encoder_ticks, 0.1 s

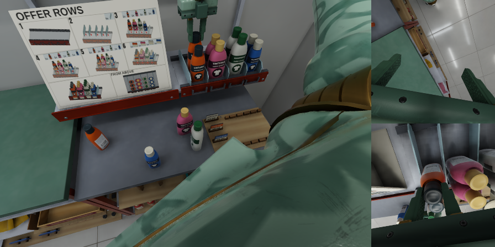R joints 115 60 -115 80 -111 104 8, 494 -445 1143, 0 0 -100, -41 -91 0, 29. L joints 168 67 -131 108 -113 142 -173, 325 379 1350, 1 1 -100, -43 90 0, 110. Torso joints 430. Base. Head -41 56. Camera 91 -47 1455, 42 -36 -83, -66 -75 0
3358,2735,739,2956,781,3236,2137,29,3959,2808,555,3281,764,3667,82,110,430,0,0,2048,1580,2691

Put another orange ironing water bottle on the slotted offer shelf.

3332,2740,745,2964,784,3208,2154,19,3960,2808,554,3282,763,3667,81,110,430,0,0,2048,1581,2691
